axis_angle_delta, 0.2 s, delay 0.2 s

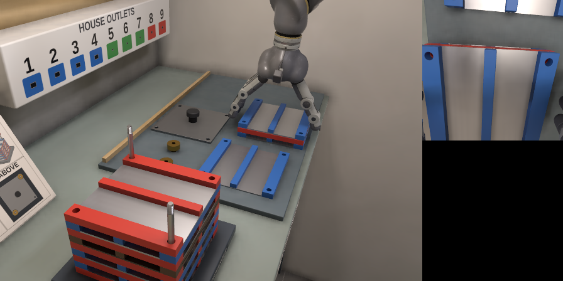R 594 -240 56, 3 -1 -100, 97 25 3, 152, tips 0 -102 171, 30 99 173, 0 99 173, -30 98 173. Base. Camera 270 530 462, 47 -72 -51, -82 -57 4

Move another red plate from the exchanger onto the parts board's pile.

position: -0.3 3.0 5.0; rotation: 0.00 -0.02 1.00 5.3; thumb: 0.0 0.0 0.0; index: 0.0 0.0 0.0; middle: 0.0 0.0 0.0; ring: 0.0 0.0 0.0
base: 0.0 0.0 0.0
